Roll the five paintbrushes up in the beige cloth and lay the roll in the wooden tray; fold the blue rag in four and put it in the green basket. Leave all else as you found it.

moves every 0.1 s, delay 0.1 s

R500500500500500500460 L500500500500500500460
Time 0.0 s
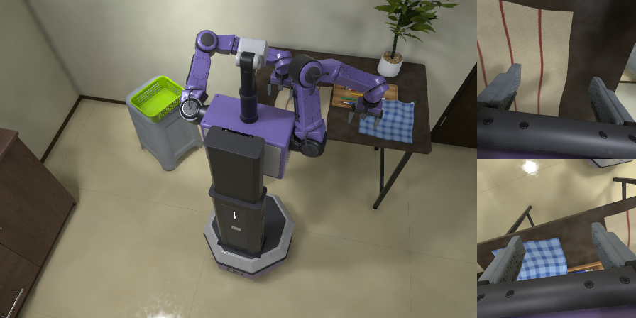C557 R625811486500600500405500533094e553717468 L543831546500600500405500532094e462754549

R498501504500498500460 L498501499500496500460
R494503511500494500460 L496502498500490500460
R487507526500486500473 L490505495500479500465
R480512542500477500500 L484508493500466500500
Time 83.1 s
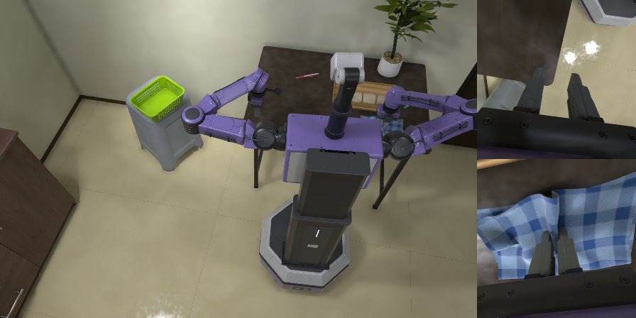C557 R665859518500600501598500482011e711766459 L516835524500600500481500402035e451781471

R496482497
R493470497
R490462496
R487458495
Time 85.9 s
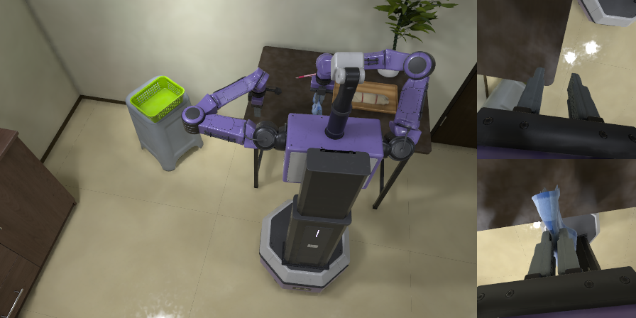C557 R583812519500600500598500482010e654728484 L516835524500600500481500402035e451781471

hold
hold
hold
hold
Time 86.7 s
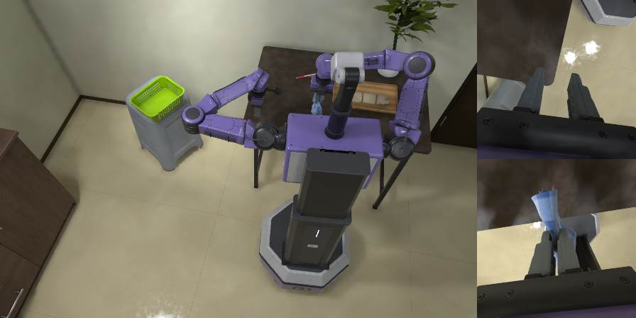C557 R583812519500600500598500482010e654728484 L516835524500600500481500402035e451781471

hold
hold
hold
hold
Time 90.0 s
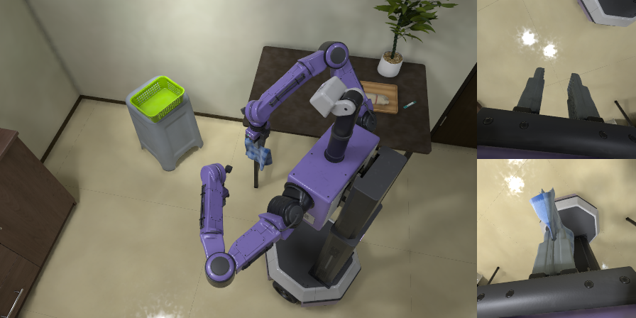C557 R513812457500600500567500575004e580729500 L474835403500600500574500432035e486782320

R501500500 B490499563
B491499557
B492499550
R501500500 B493499542
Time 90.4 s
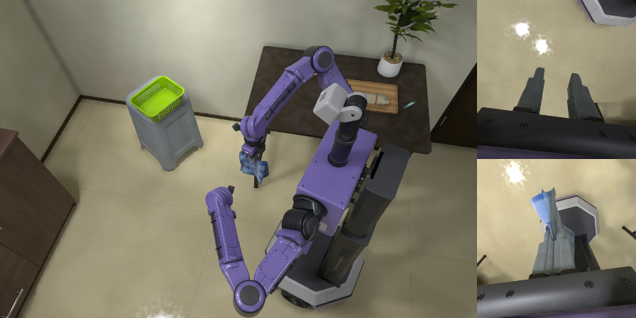C557 R509812440500600500552500585004e567729494 L481835380500600500585500447035e507782300

L501499501 B495500534
R501500500 B496500526
B497500518
R501500500500501500500 L501500501 B498500510
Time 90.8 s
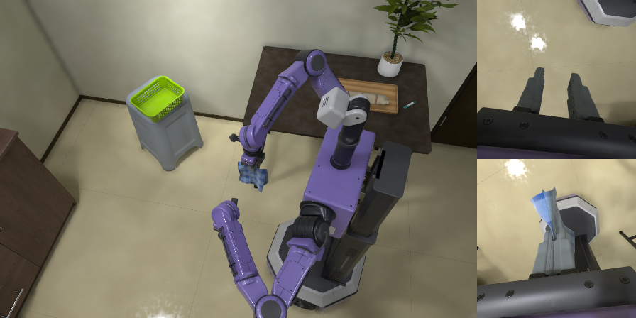C557 R508812431500600500543500590004e560729490 L486835367500600500590500456035e520782291

B501500503
R501500500 B507500500
B514500498
B521500498
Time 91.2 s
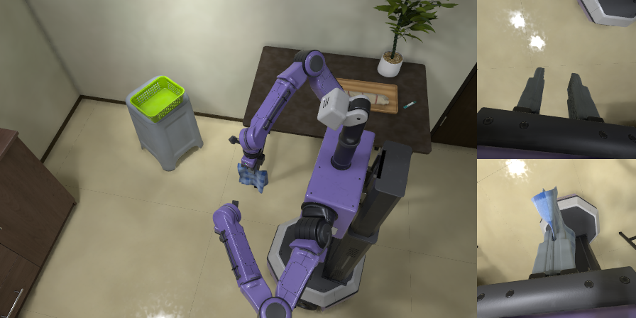C557 R508812430500600500542500591004e559728490 L486834366500600500591500458035e522781290

B527500497
B534500496
B540500495
B546499495
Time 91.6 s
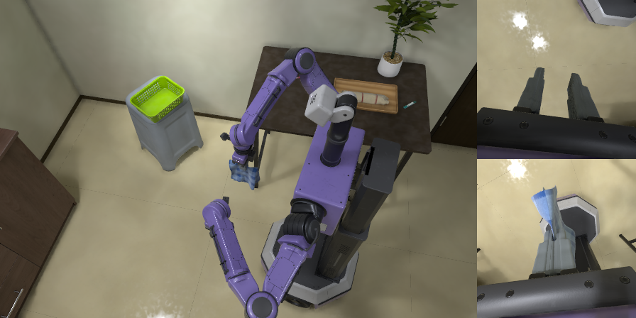C557 R499812434500600500543500590004e550728494 L476835371500600500590500457035e511781294

B551499494
B557499495
B562500496
B566500494
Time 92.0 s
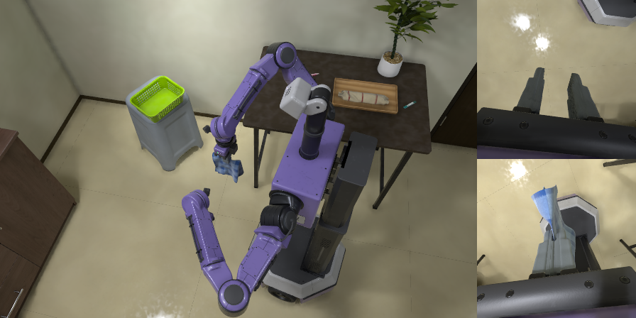C557 R480812443500600500545500589004e533728502 L457835380500600500589500455035e490781303

B569499492
B573499490
B575499492
B577499493
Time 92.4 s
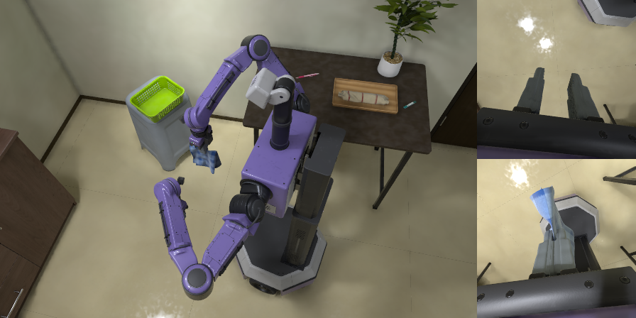C557 R455812456500600500547500588004e509728513 L431835393500600500588500453035e462781316

R500500500 B578499491
B579499492
B579499492
B579499492
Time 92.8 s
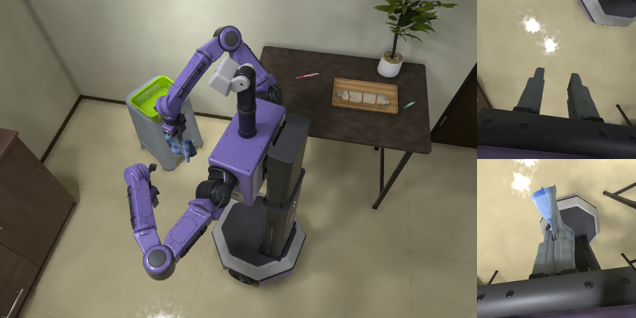C557 R427812471500600500549500587004e483728527 L401835409500600500587500451035e431781330

B577499492
B575500492
B572500492
B570499491
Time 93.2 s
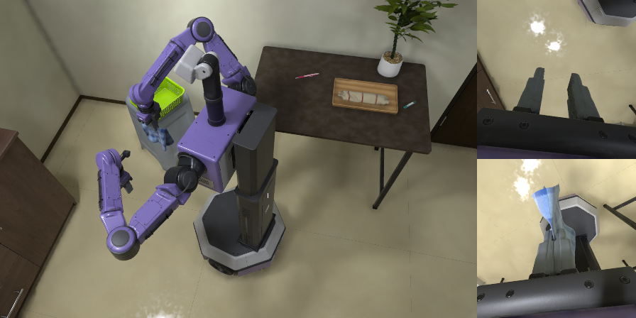C557 R400812487500600500551500586004e457728541 L372835425500600500586500449035e400781346

B566499491
B562500494
B557500496
B551500494
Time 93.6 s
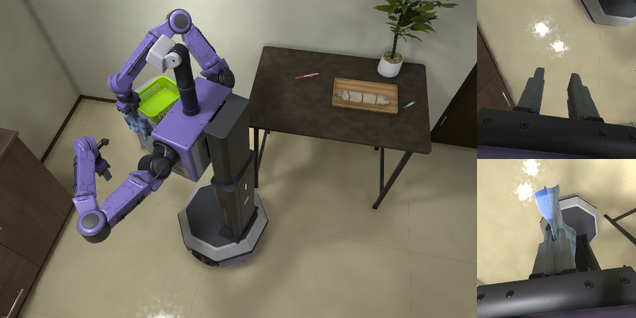C557 R376812501500600500553500585004e435728554 L347835440500600500585500447035e374781360

B546500493
B540500495
B534500495
B527500496
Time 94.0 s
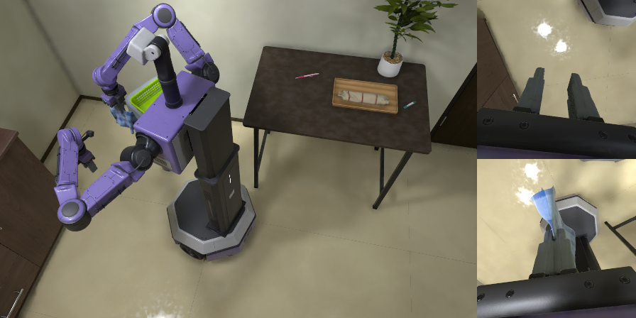C557 R360812511500600500554500584004e419728564 L330835450500600500584500446035e355781370

B520500497
B513500498
B506500499
hold
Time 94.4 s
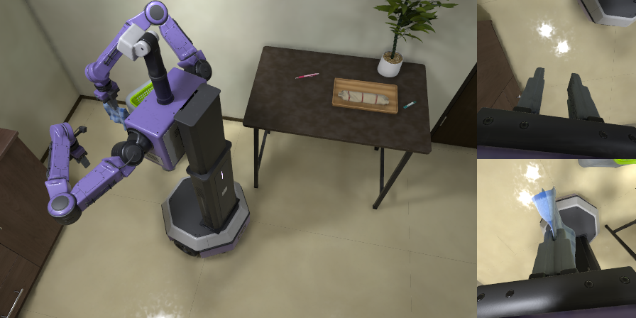C557 R352812516500600500555500584004e412728568 L322835455500600500584500445035e347781375

hold
hold
hold
hold
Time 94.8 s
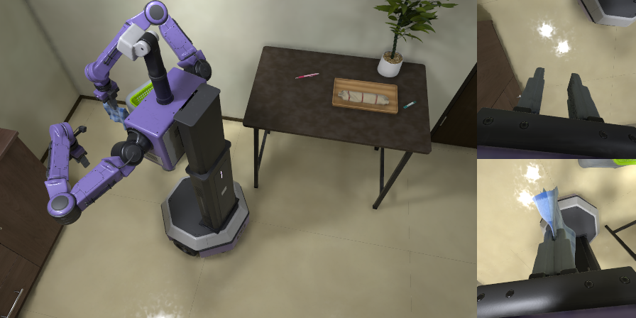C557 R353812516500600500555500584004e411728568 L322835455500600500584500445035e347781375

hold
hold
R505504505
R511509511500501500500
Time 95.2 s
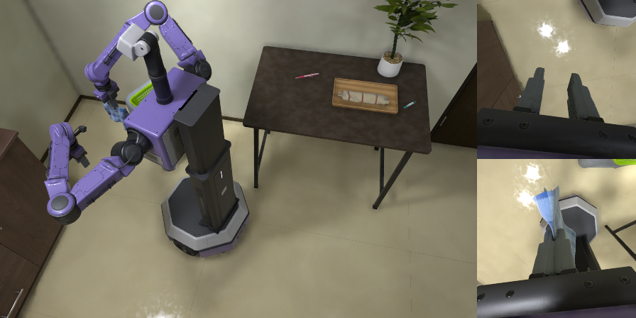C557 R353812516500600500555500584004e412728568 L322835456500600500584500445035e347781375

R523519523500502500500
R533527534500503500500
R542534543500504500500 L500500500
R546537547500504500500
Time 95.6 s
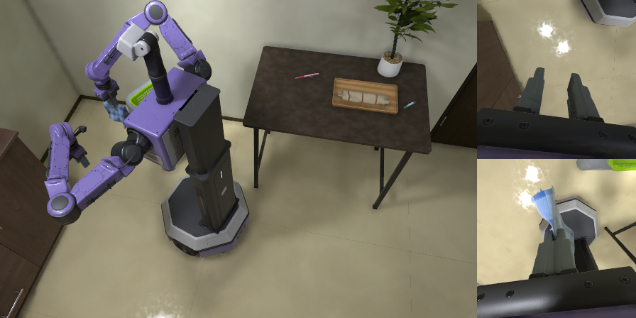C557 R350817523500600500556500583004e411731572 L322835456500600500584500445035e347781375

R548539549500504500500
R549539549501504500500
R549539550501504500500
R549539549501504500500
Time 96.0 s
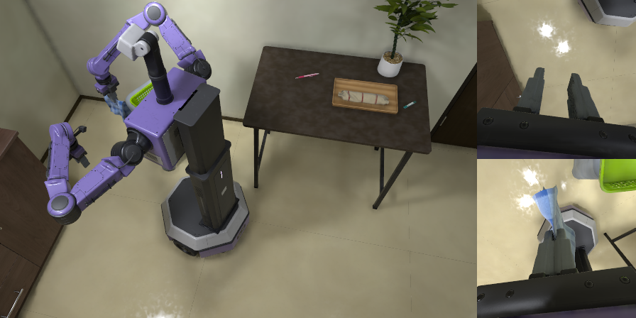C557 R342829542501600500560500580004e408739580 L322835456500600500584500445035e347781375

R548540548501504500500
R547541545501504500500e515536517
R542544535
R537546523
